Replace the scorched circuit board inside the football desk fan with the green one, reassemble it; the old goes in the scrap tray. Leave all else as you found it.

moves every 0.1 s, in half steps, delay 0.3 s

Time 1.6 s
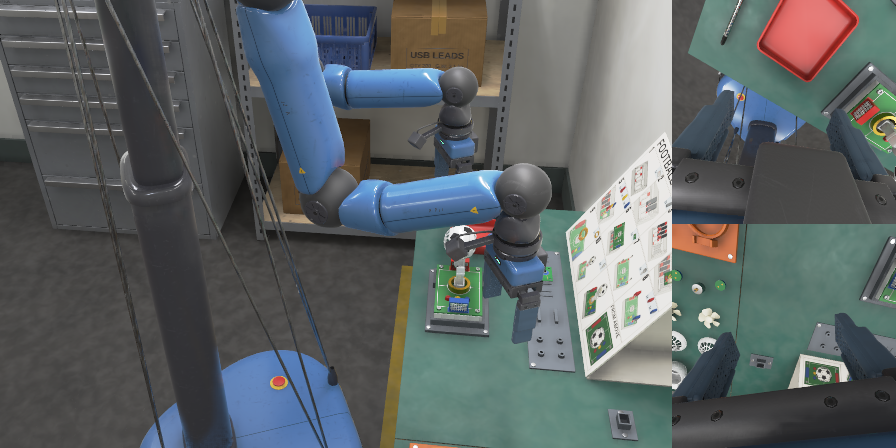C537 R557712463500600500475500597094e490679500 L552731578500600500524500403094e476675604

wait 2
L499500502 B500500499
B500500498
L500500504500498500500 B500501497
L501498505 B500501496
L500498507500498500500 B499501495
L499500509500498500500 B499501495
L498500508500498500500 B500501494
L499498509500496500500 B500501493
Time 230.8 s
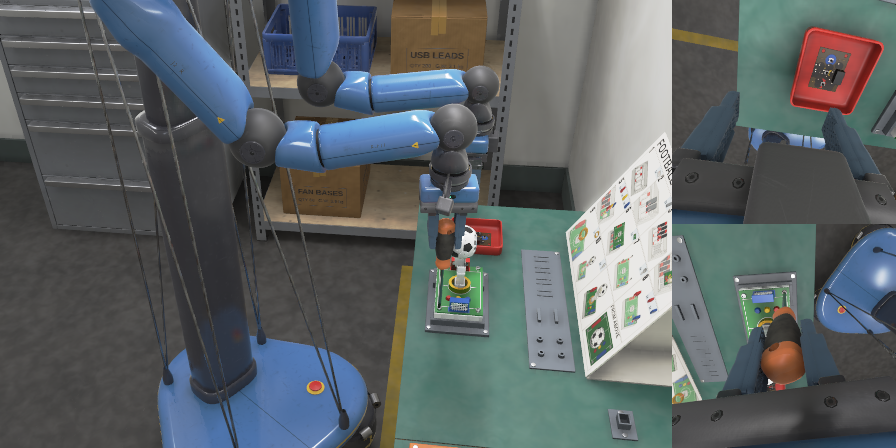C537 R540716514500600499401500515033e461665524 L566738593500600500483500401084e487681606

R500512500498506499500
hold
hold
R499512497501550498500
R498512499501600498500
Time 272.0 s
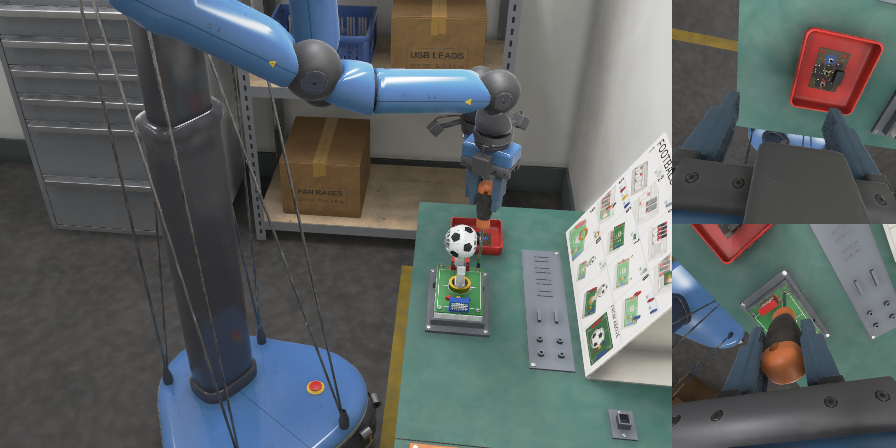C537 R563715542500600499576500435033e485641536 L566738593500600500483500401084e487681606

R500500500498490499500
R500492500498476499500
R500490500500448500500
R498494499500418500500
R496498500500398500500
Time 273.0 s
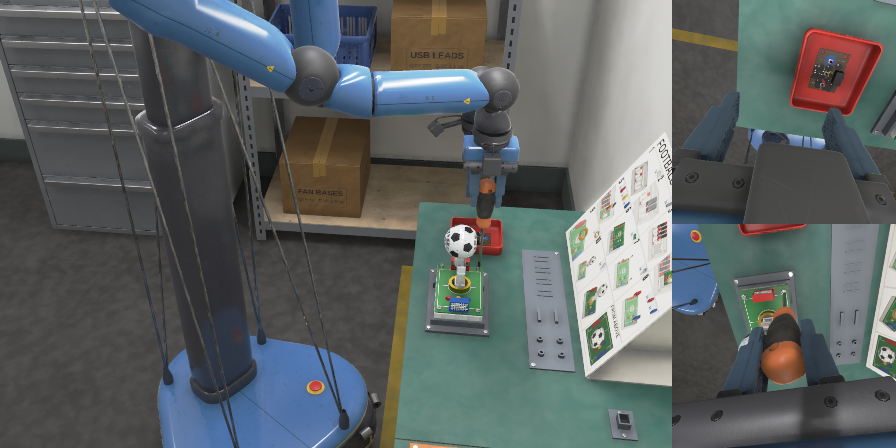C537 R562714542500600500600500500033e483643536 L566738593500600500483500401084e487681606

R500498500500382500500
R498500499500382500500
R499498497500384500500
R499498497500384500500
R500500500500384500500
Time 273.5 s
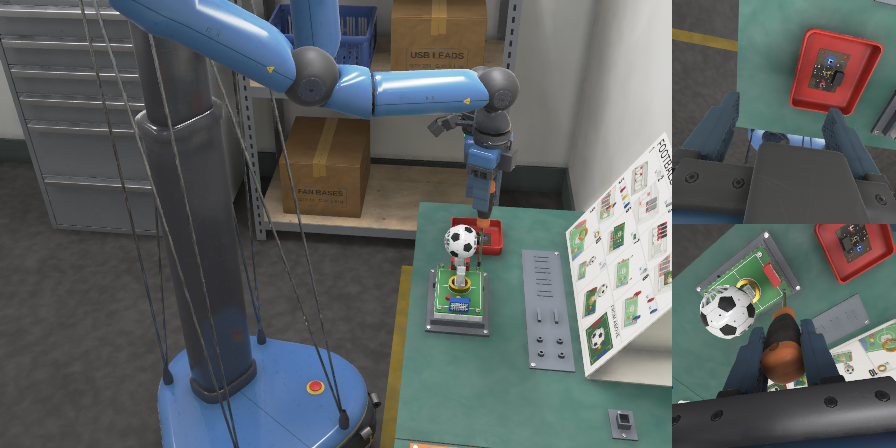C537 R562714542500600500543500590033e483644536 L566738593500600500483500401084e487681606

R500500500500384500500
R501498498500382500500
R501498498500382500500
R500500500500384500500
R500500500500382500500
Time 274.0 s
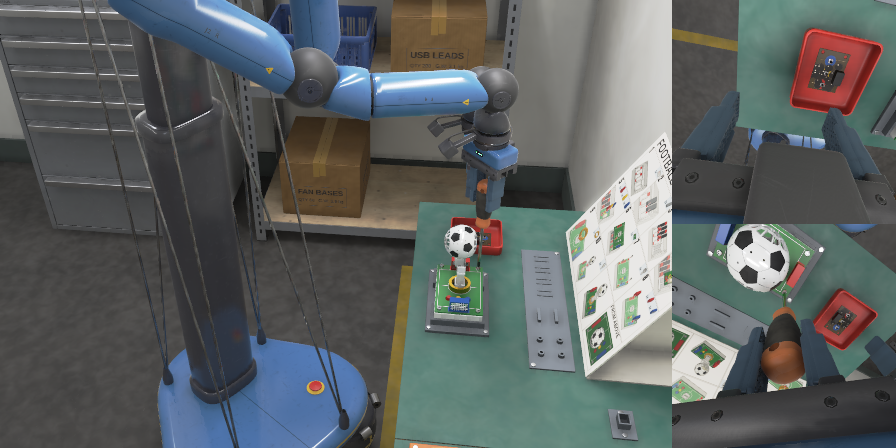C537 R562714541500600500438500578033e483644536 L566738593500600500483500401084e487681606

R502498501500382500500
R502498501500384500500
R500500500500384500500
R500502500500400500500
R500508500500484500500
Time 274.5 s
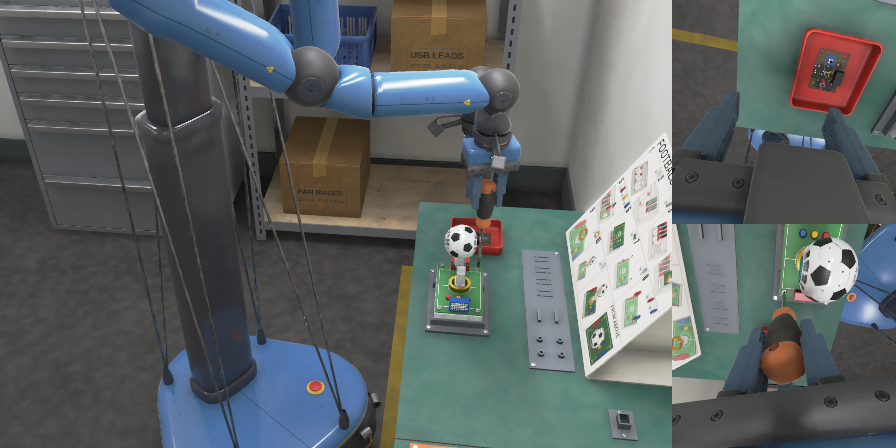C537 R562714541500600500403500477033e483643536 L566738593500600500483500401084e487681606

R500514500500570500500
R498512499500608500500
R498510499498616499500
R498510499498618499500
R498510499500618500500
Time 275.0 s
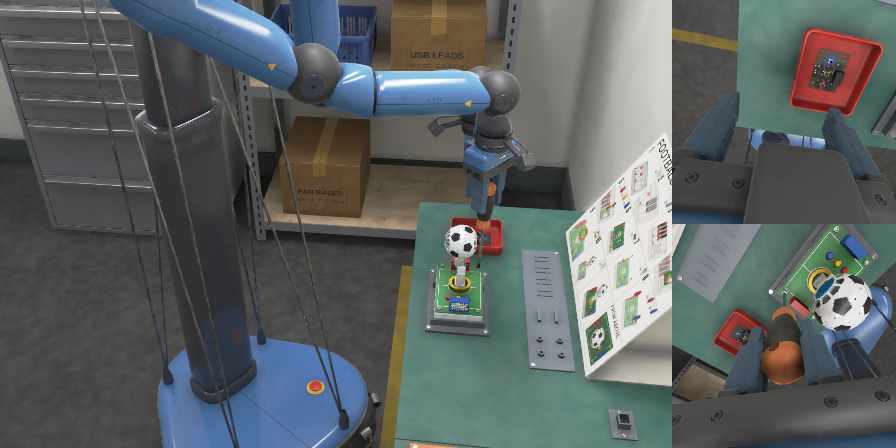C537 R563715541500600500418500443033e485641536 L566738593500600500483500401084e487681606

R498510499500618500500
R497510501500620500500
R497510501500618500500
R497510501501618498500
R497510501501618498500
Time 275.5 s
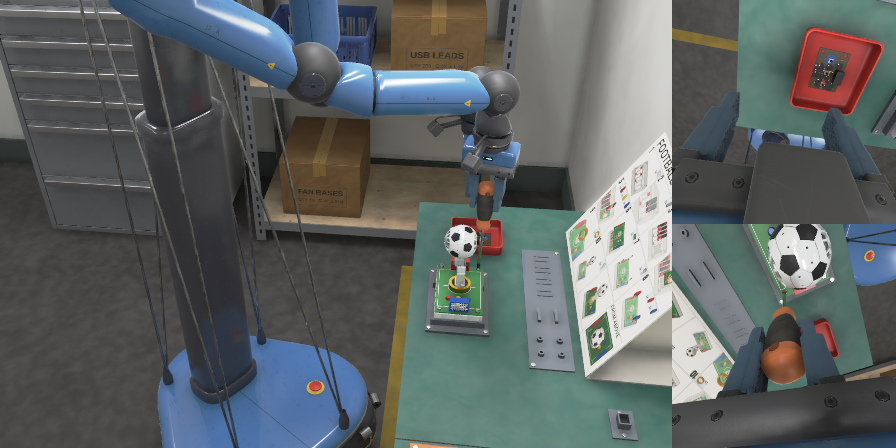C537 R562715541500600500413500549033e484642536 L566738593500600500483500401084e487681606

R499510502500618500500
R499510502500618500500
R499510502500618500500
R500510500500618500500
R500510500500618500500
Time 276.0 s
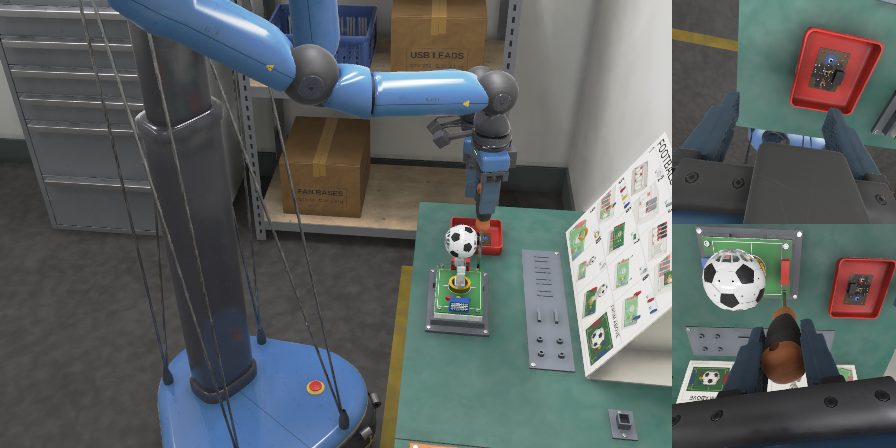C537 R562715542500600500506500600033e484642536 L566738593500600500483500401084e487681606

R500510500499618497500
R500512500499618497500
R500512500500618500500
R501512498500618500500
R500512500498618499500
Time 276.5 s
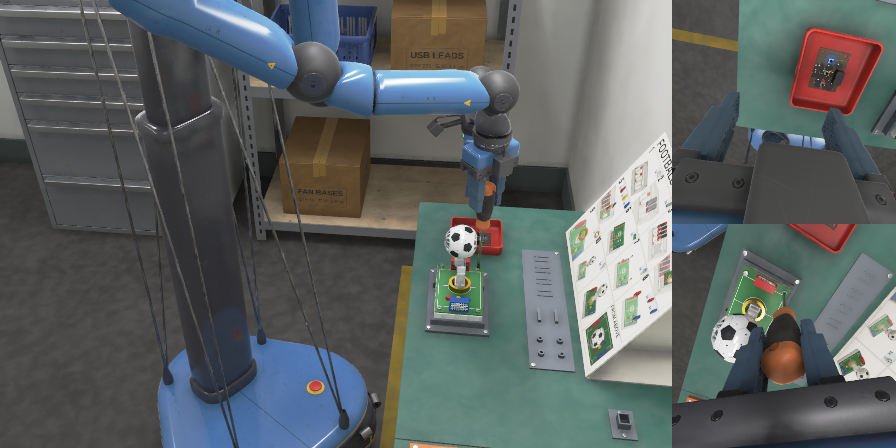C537 R562715542500600500592500538033e484642536 L566738593500600500483500401084e487681606

R500512500498610499500
R498512499500570500500
R498512499501526498500
hold
hold
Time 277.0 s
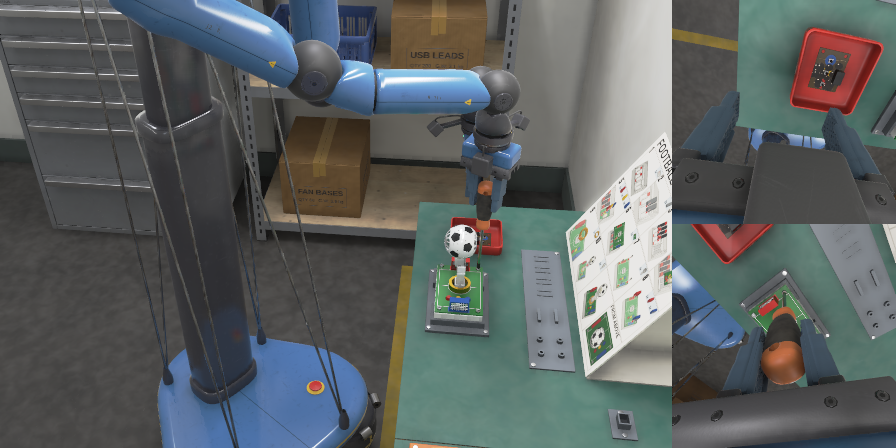C537 R563715542500600500582500443033e485641536 L566738593500600500483500401084e487681606

R500502500500490500500
R500494500500476500500
R500492500500448500500
R498494499500418500500
R496496500500398500500
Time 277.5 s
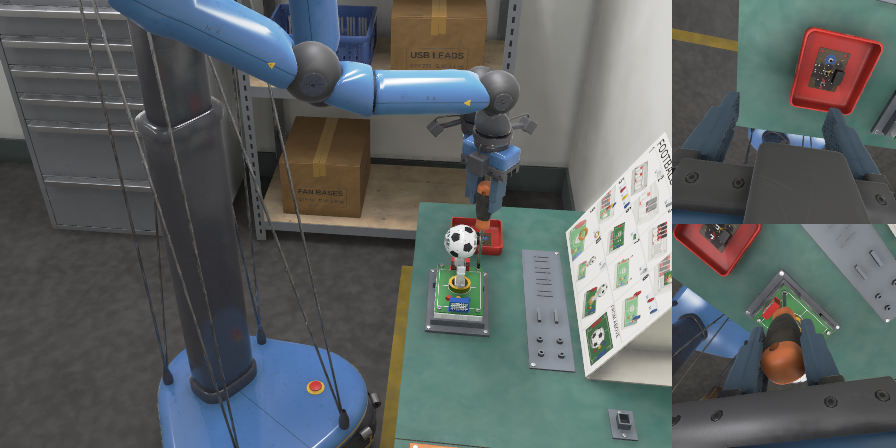C537 R562715542500600500571500429033e484642536 L566738593500600500483500401084e487681606

R497498501500388500500
R497500501500384500500
R497500501500382500500
R498500499500384500500
R500498500500384500500
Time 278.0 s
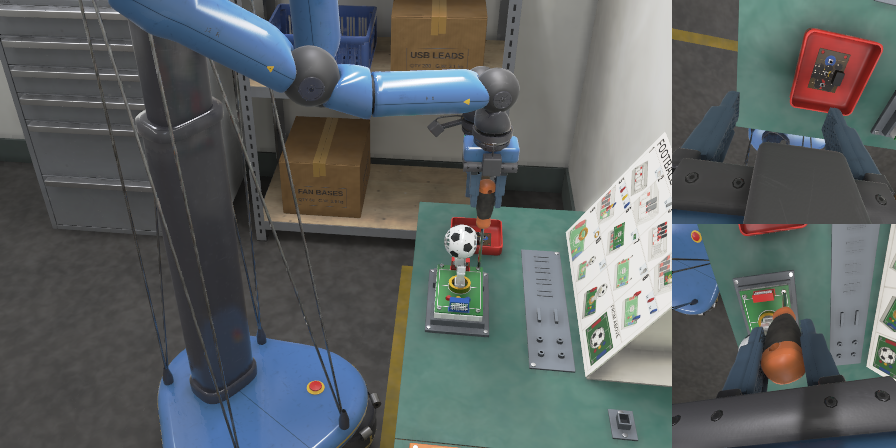C537 R562714542500600500600500500033e483643536 L566738593500600500483500401084e487681606

R498498499499384502500
R498498499499384502500
R501498498500382500500
R501498498500382500500
R499500497500382500500
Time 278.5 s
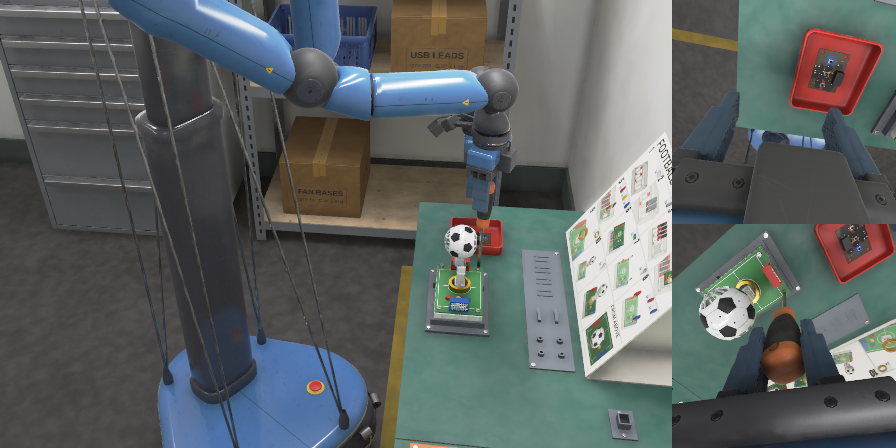C537 R562714542500600500553500585033e483644536 L566738593500600500483500401084e487681606

R498500499500384500500
R500500500500384500500
R502498501500382500500
R503498499500382500500
R501498498500384500500
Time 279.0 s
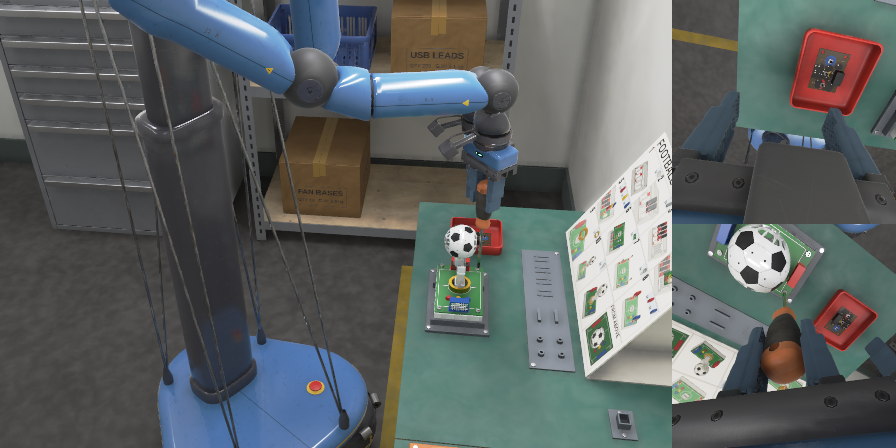C537 R562714541500600500437500578033e483644536 L566738593500600500483500401084e487681606

R500500500500384500500
R500500500500382500500
R500498500500384500500
R499500502500400500500
R499510502500482500500
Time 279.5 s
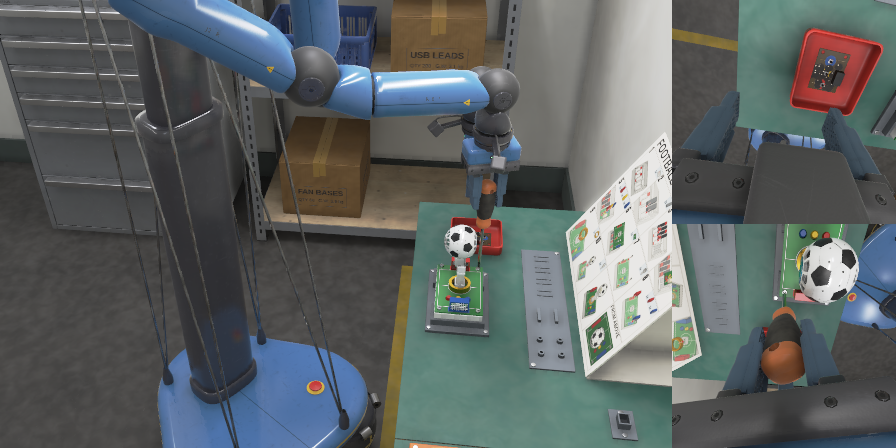C537 R562714541500600500401500488033e483643536 L566738593500600500483500401084e487681606

R500516500500572500500
R498512499500610500500
R498512499500616500500
R498512499500618500500
R498512499500618500500
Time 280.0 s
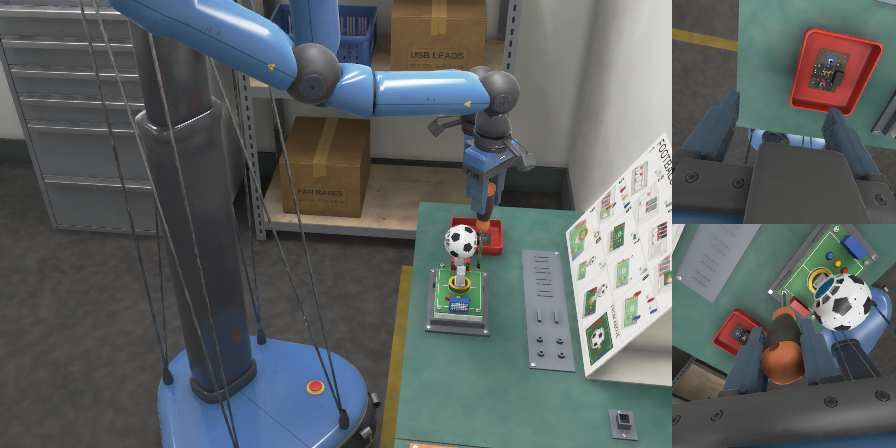C537 R563715541500600500424500435033e484642536 L566738593500600500483500401084e487681606

R498512499500618500500
R498512499500620500500
R497512501498618499500
R497512501498618499500
R498512499500618500500
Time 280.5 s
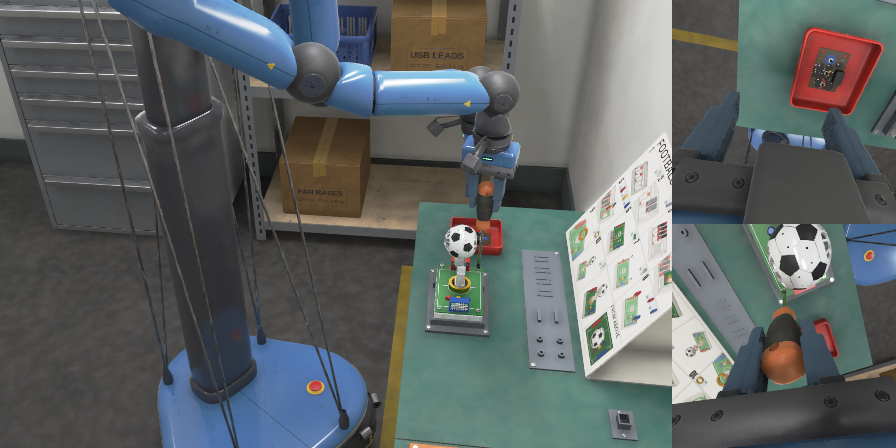C537 R562715541500600500413500549033e484642536 L566738593500600500483500401084e487681606

R498512499501620498500
R498512499500618500500
R500512500500618500500
R499512502500618500500
R499512502498618499500
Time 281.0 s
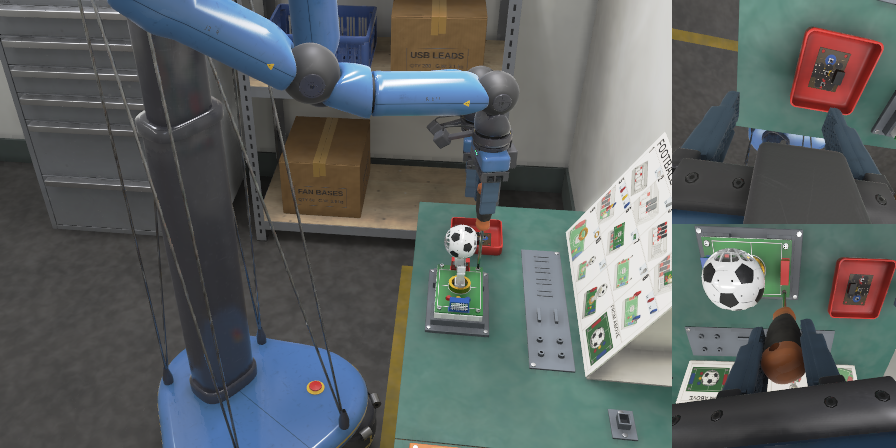C537 R562715542500600500495500600033e484642536 L566738593500600500483500401084e487681606

R500512500500618500500
R498512499501620498500
R498512499500620500500
R500512500500618500500
R500512500500618500500
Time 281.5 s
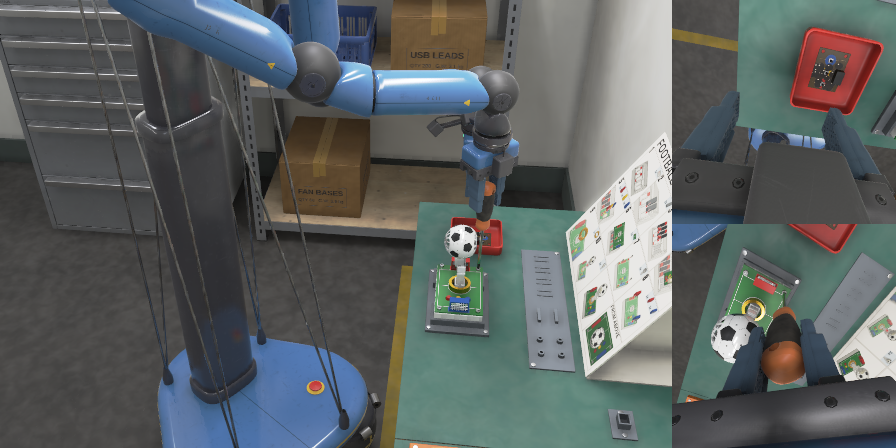C537 R562716542500600500592500538033e485641536 L566738593500600500483500401084e487681606

R500512500500610500500
R498512499500568500500
R498512499500524500500
hold
hold
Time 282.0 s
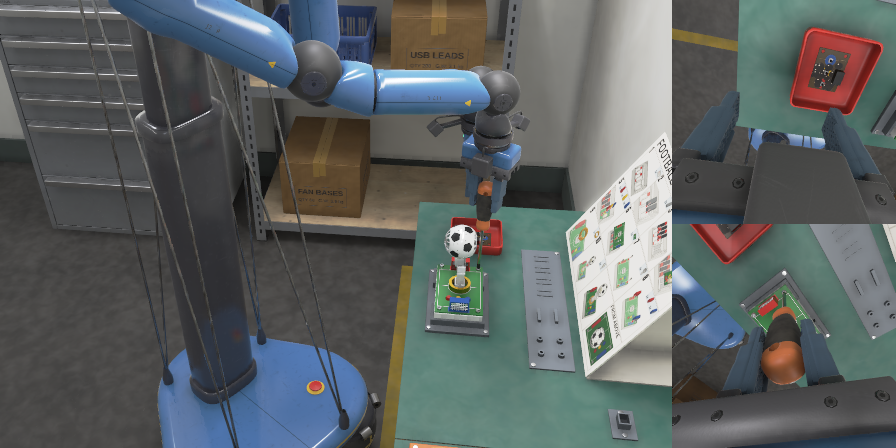C537 R563716542500600500576500435033e485641536 L566738593500600500483500401084e487681606

R498502499500492500500
R498494499500478500500
R497492501500448500500
R497494501500418500500
R497496501500398500500
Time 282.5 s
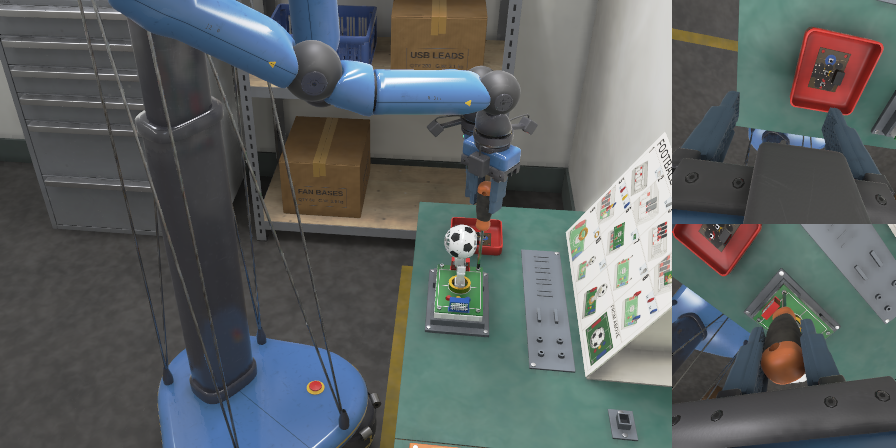C537 R563716542500600500571500429033e485641536 L566738593500600500483500401084e487681606

R497498501500388500500
R497500501500384500500
R498500499500384500500
R498500499500382500500
R498498499500382500500
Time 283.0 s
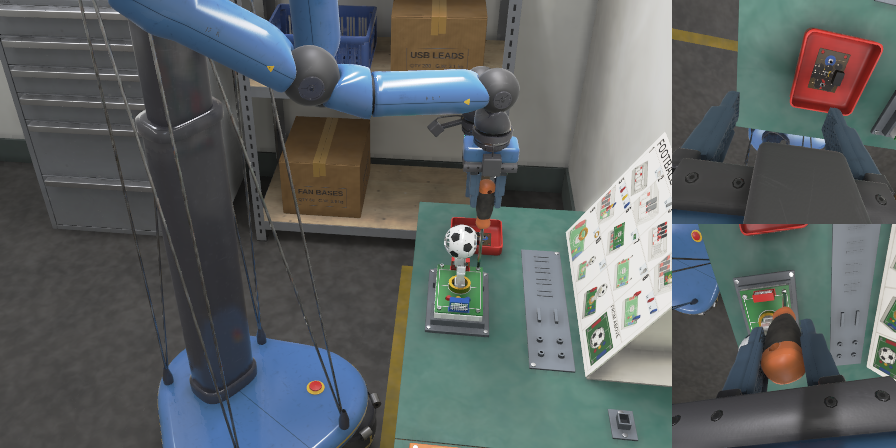C537 R562714542500600500600500501033e483643536 L566738593500600500483500401084e487681606

R500498500500384500500
R501498498500384500500
R499498497499384502500
R498500499499382502500
R500500500500382500500
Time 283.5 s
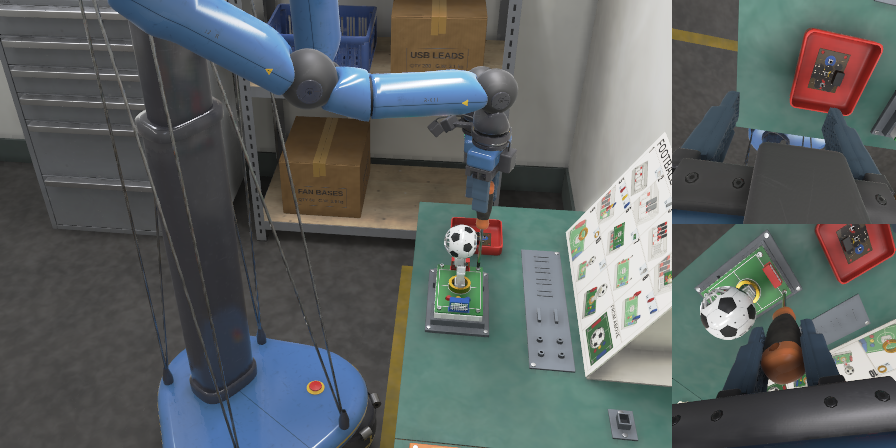C537 R562715542500600500553500585033e483644536 L566738593500600500483500401084e487681606

R501500498500384500500
R501498498500384500500
R500498500500384500500
R500500500500384500500
R500500500500382500500
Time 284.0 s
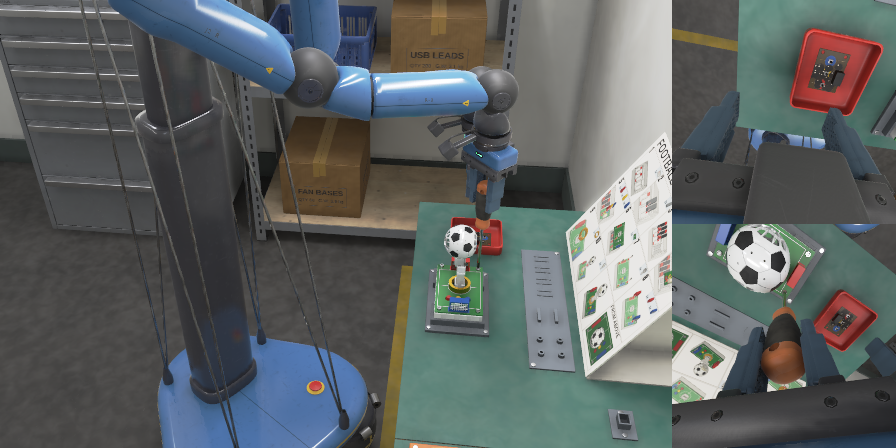C537 R562715541500600499437500578033e483644536 L566738593500600500483500401084e487681606

R502498501500382500500
R502498501500384500500
R502498501500384500500
R500502500500400500500
R500510500500482500500
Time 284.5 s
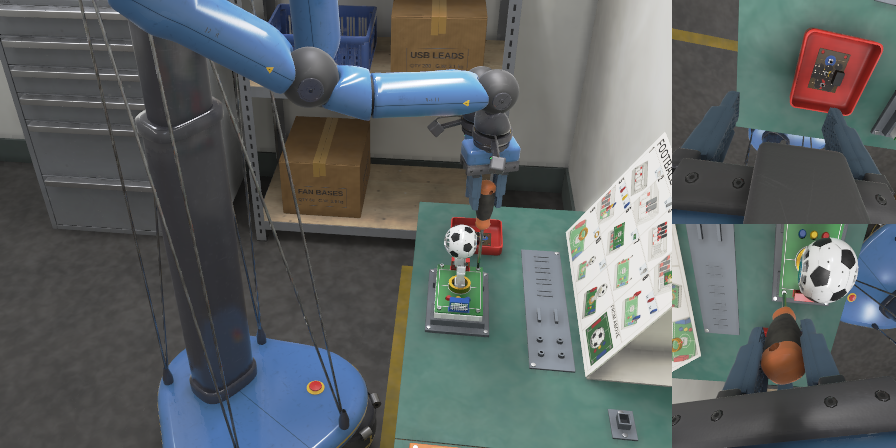C537 R562715541500600500403500477033e483643536 L566738593500600500483500401084e487681606

R498516499500570500500
R498512499500608500500
R498512499500618500500
R498512499500620500500
R498512499500618500500
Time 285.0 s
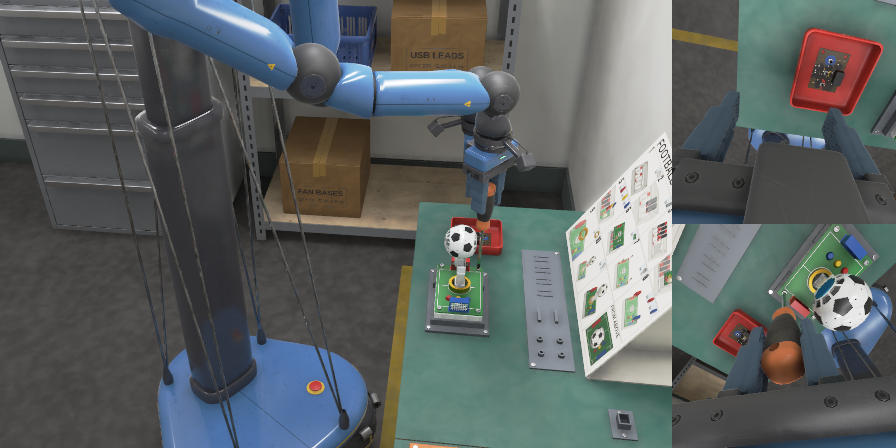C537 R563716541500600500418500443033e484642536 L566738593500600500483500401084e487681606

R498512499500618500500
R497512501500620500500
R497512501500620500500
R497512501500618500500
R497512501500618500500
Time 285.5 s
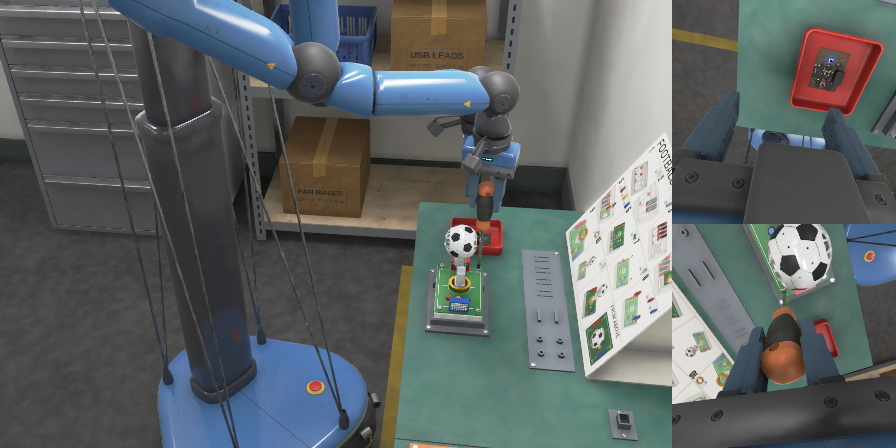C537 R562716541500600500412500548033e484642536 L566738593500600500483500401084e487681606

R497512501500618500500
R497512501500618500500
R497512501500620500500
R497512501498620499500
R500512500498618499500
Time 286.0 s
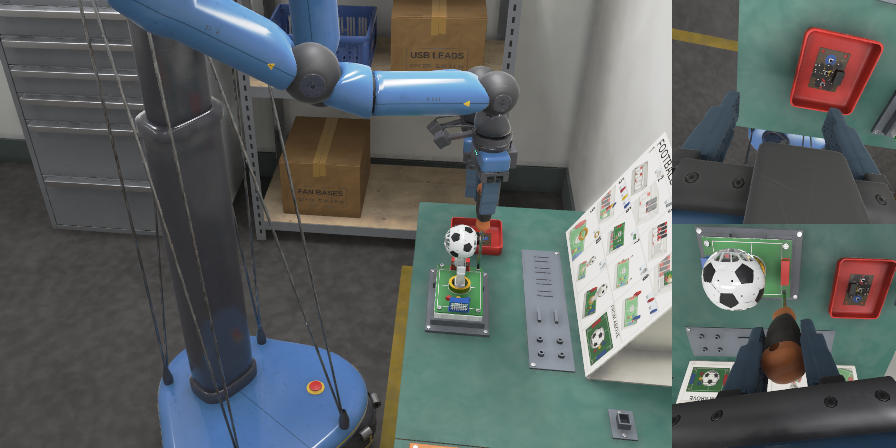C537 R562716541500600500495500600033e484642536 L566738593500600500483500401084e487681606

R500512500500618500500
R500512500501618498500
R498512499501618498500
R500512500500620500500
R500512500500618500500
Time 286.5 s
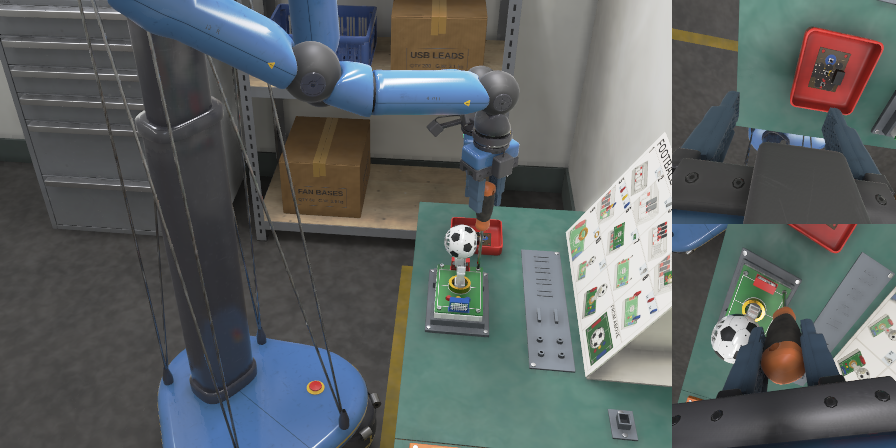C537 R562716542500600500593500538033e485641536 L566738593500600500483500401084e487681606

R500512500498610499500
R498512499498568499500
R498512499500524500500
hold
hold
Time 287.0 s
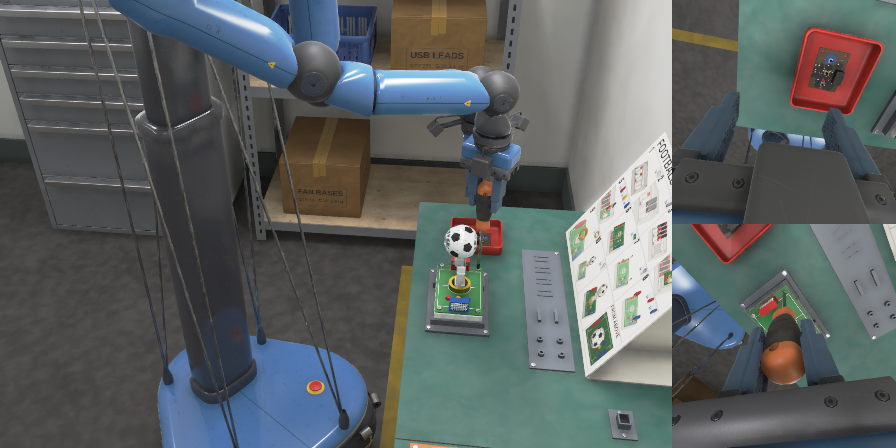C537 R562716542500600500576500435033e485641536 L566738593500600500483500401084e487681606

R498502499500492500500
R498494499500478500500
R498492499500448500500
R497494501500418500500
R497498501500398500500
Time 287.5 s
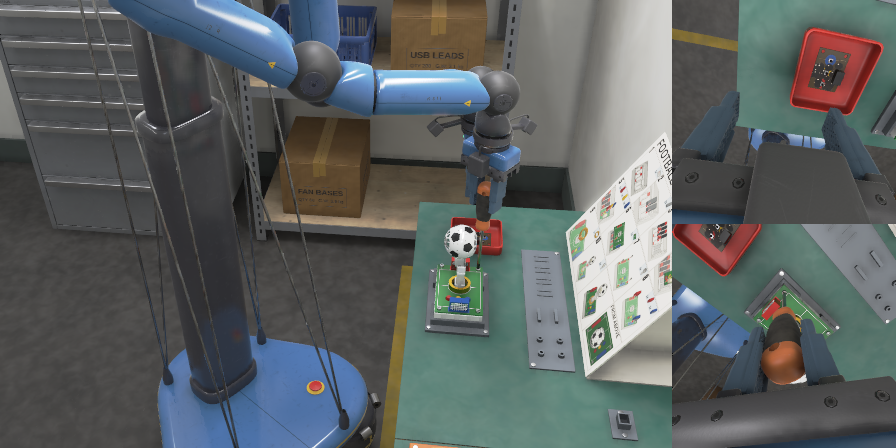C537 R562716542500600500571500429033e484642536 L566738593500600500483500401084e487681606

R497500501500388500500
R497500501500384500500
R498500499500384500500
R498500499500384500500
R498498499500384500500
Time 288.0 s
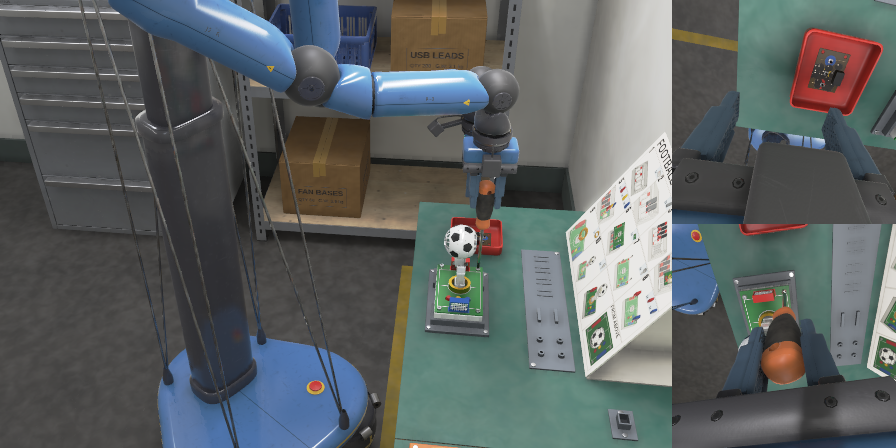C537 R562715542500600500600500501033e483643536 L566738593500600500483500401084e487681606

R498498499499382502500
R498498499499382502500
R500498500500384500500
R501500498500382500500
R501500498500382500500
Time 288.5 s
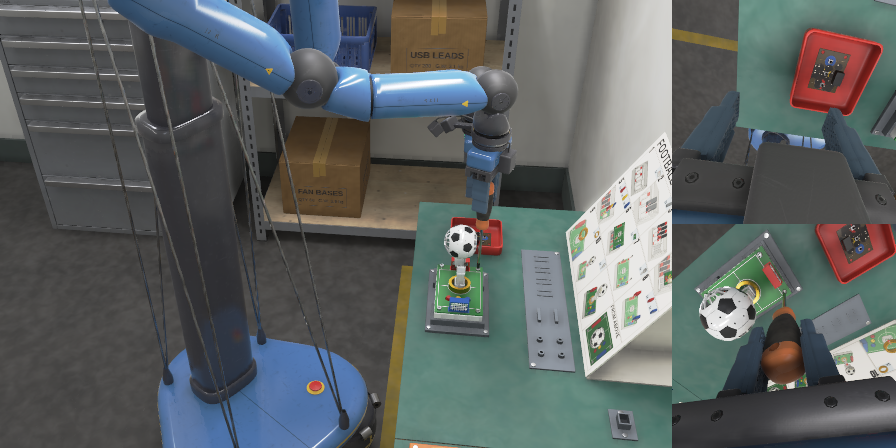C537 R562715542500600500553500585033e483644536 L566738593500600500483500401084e487681606

R501498498500384500500
R501498498500384500500
R500498500500384500500
R500498500500382500500
R500500500499382502500
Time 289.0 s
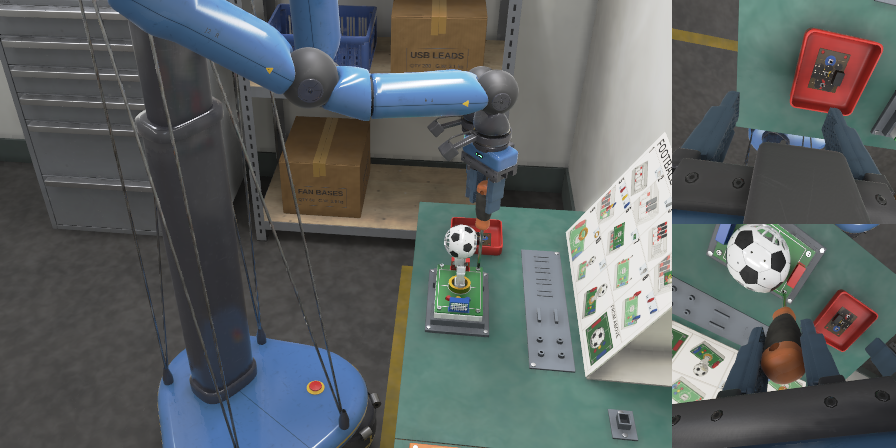C537 R562715541500600500437501578033e483644536 L566738593500600500483500401084e487681606

R502500501500384500500
R502500501500384500500
R500500500500384500500
R500500500500400500500
R500508500500482500500
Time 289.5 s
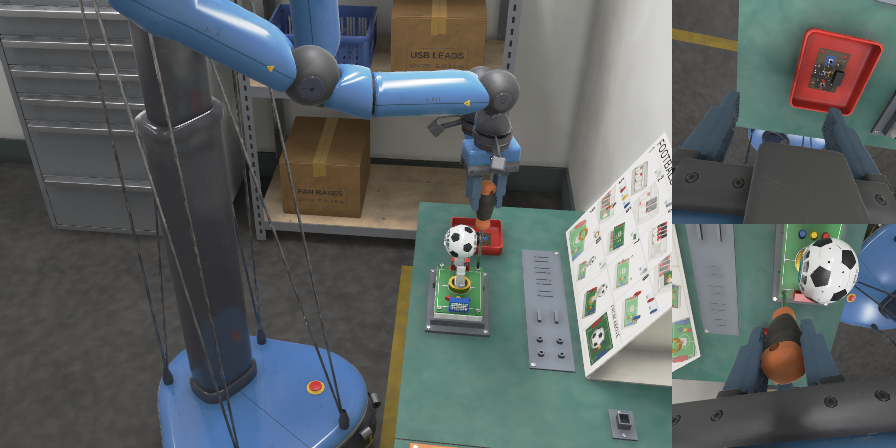C537 R562715541500600499401500488033e484643536 L566738593500600500483500401084e487681606

R500514500500570500500
R498512499500608500500
R497512498500616500500
R497512498500620500500
R498512499500620500500
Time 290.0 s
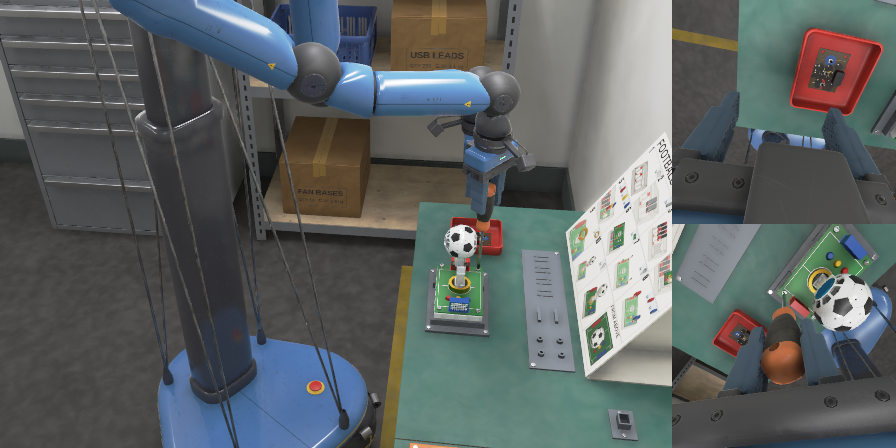C537 R563716541500600500418500443033e485641536 L566738593500600500483500401084e487681606

R497512501500618500500
R497512501498618499500
R497512501498618499500
R498512499500618500500
R498512499500618500500
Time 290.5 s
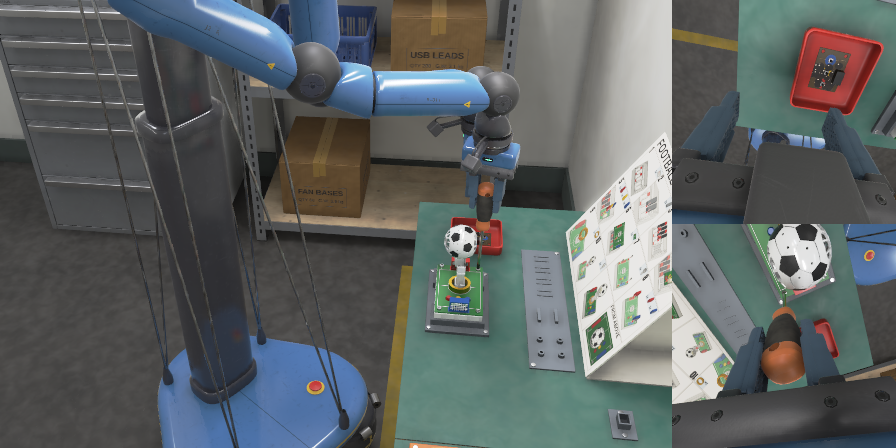C537 R562716541500600500413500549033e484642536 L566738593500600500483500401084e487681606

R498512499500620500500
R497514501500620500500
R497514501498618499500
R497514501498618499500
R498514499500618500500
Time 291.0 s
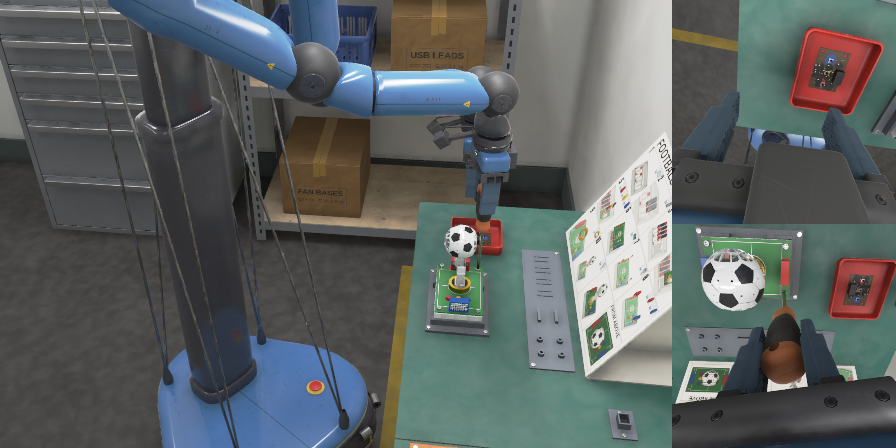C537 R562716541500600500506500600033e484642536 L566738593500600500483500401084e487681606

R498514499500620500500
R500514500500620500500
R500514500500618500500
R498514499498618499500
R498514499498618499500
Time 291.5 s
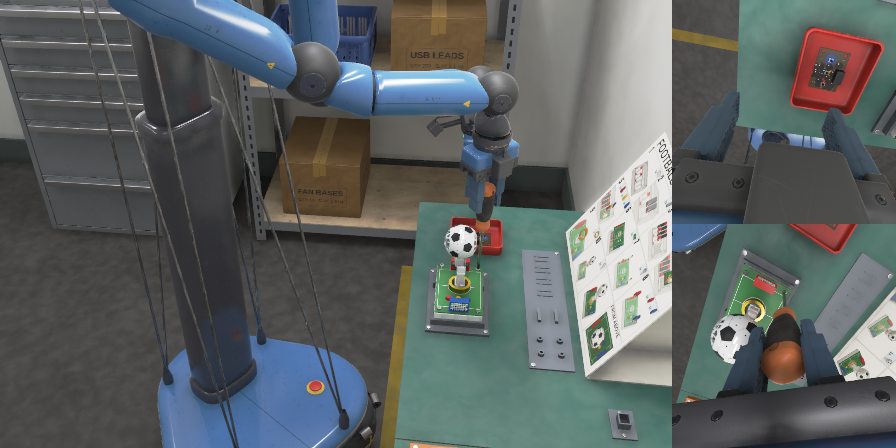C537 R562716542500600500592500538033e484642536 L566738593500600500483500401084e487681606

R498514499500610500500
R498514499500570500500
hold
R498514499500504500500
hold
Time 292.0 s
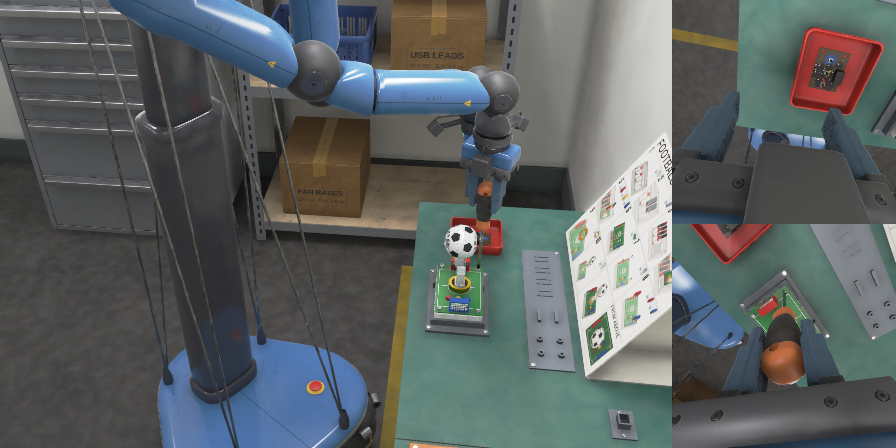C537 R562716542500600500582500443033e485641536 L566738593500600500483500401084e487681606

R498512499
R498504499500492500500
R498494499500478500500
R498492499500448500500
R497494501500418500500
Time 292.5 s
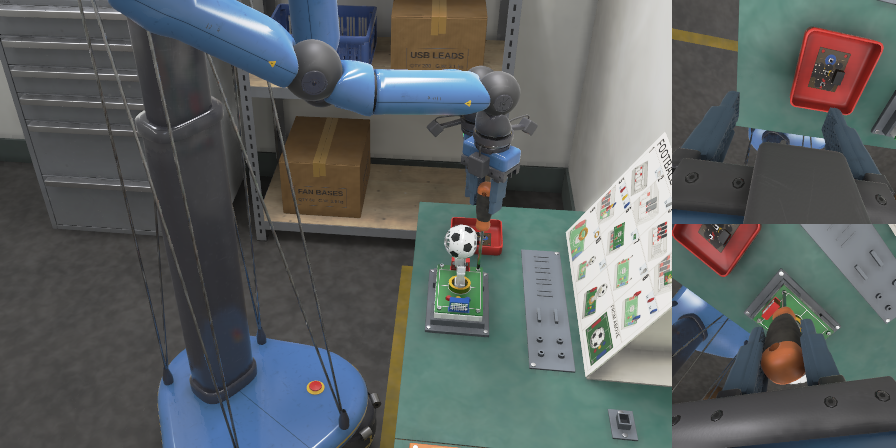C537 R563716542500600500569500428033e485641536 L566738593500600500483500401084e487681606

R496498502500398500500
R497498501500388500500
R497500501500384500500
R498500499500384500500
R498500499500384500500
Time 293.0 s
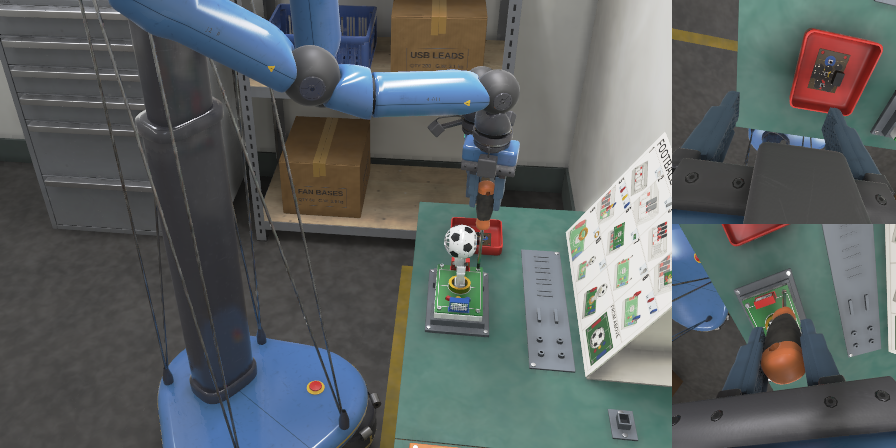C537 R562715542500600500595500468033e484643536 L567738593500600500483500401084e487681606

R498498499500382500500
R498498499499382502500
R498498499499384502500
R500498500500384500500
R501500498502384501500
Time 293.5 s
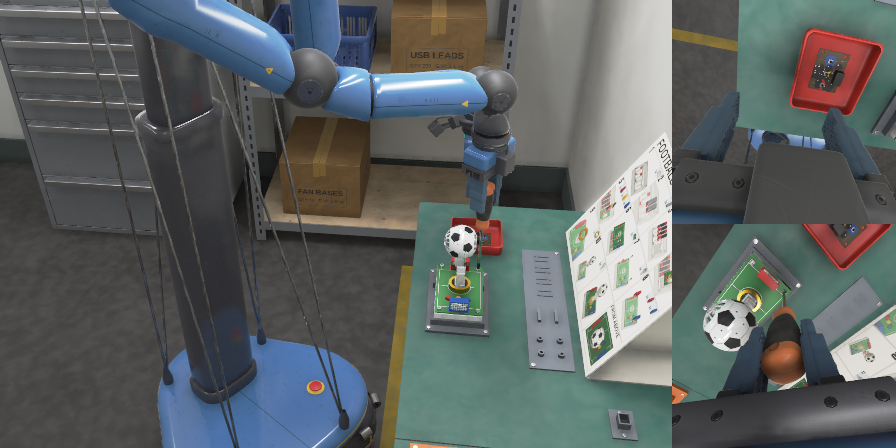C537 R562715542501600500562500579033e483644536 L566738593500600500483500401084e487681606

R501500498500384500500
R501498498500384500500
R498500499500382500500
R501498498500382500500
R500500500500384500500
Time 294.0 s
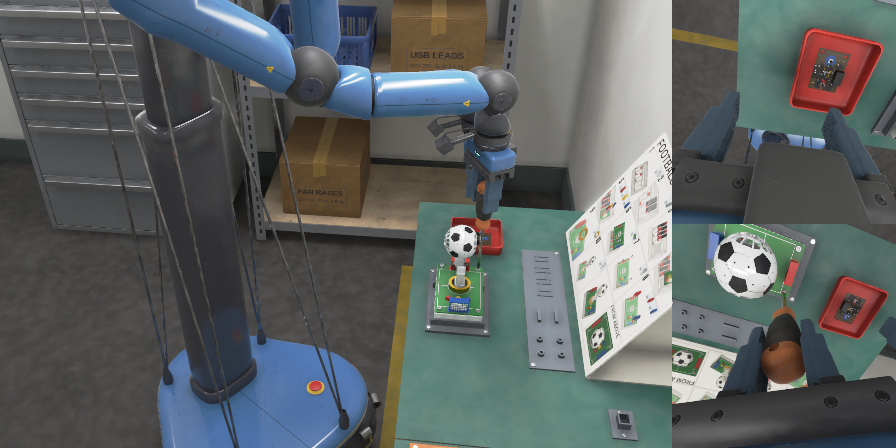C537 R562715541500600500456500590033e483644536 L566738593500600500483500401084e487681606

R500498500500384500500
R500500500500382500500
R500500500500382500500
R502500501500384500500
R502500501500400500500
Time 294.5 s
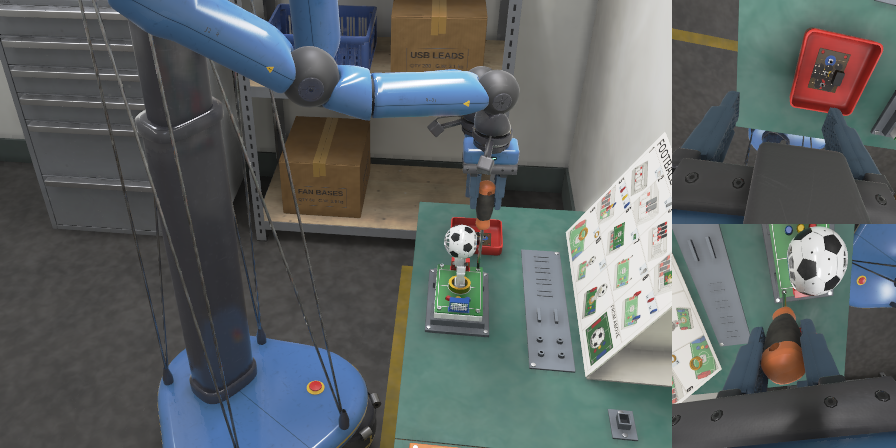C537 R562715541500600500400500500033e483643536 L566738593500600500483500401084e487681606

R500508500500482500500
R498516499500570500500
R498512499500610500500
R497512498498618499500
R498512499500618500500
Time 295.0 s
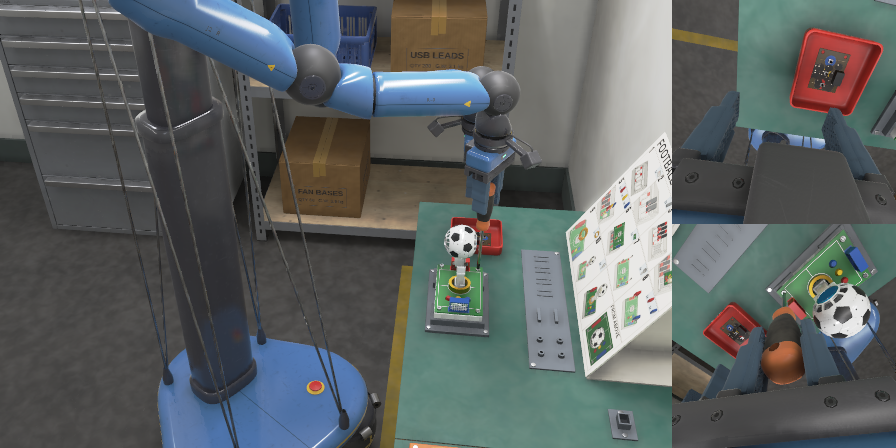C537 R562715541500600500434500425033e484642536 L566738593500600500483500401084e487681606

R498512499500610500500
R498512499500568500500
R498512499500524500500
hold
hold
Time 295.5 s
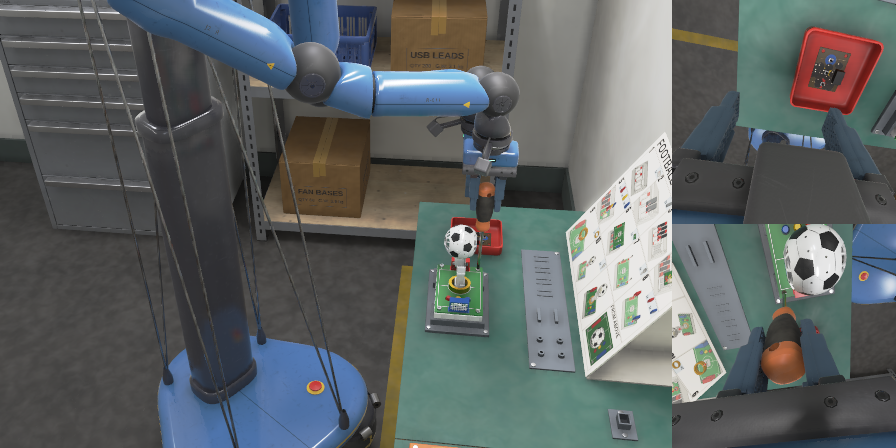C537 R562716541500600500401500517033e484642536 L566738593500600500483500401084e487681606

R498512499500550500500
R498512499500600500500
R496512500500618500500
R497514501498620499500
R497514501500620500500
